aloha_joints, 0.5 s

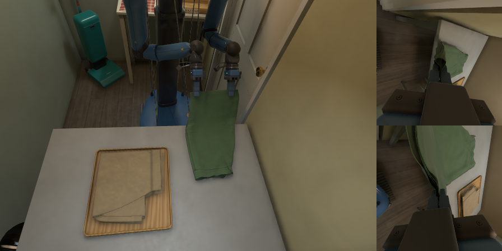R joints -53 -7 122 -37 -94 -34, 401 -12 138, 64 -14 -76, 74 -17 65, 7. L joints -4 -19 132 6 -73 82, 446 168 138, 64 -15 -75, 74 -16 66, 7. Torso joints 685. Base. Camera 1063 -387 937, -50 27 -82, 34 93 10
[-0.065, -0.331, 2.310, 0.111, -1.271, 1.423, 0.08, -0.921, -0.123, 2.136, -0.637, -1.648, -0.600, 0.08, 0.685, 0.000, 0.000, 0.000]

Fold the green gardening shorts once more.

[-0.068, -0.279, 2.409, 0.094, -1.491, 1.442, 0.08, -0.922, -0.077, 2.225, -0.596, -1.799, -0.675, 0.09, 0.685, 0.000, 0.000, 0.000]
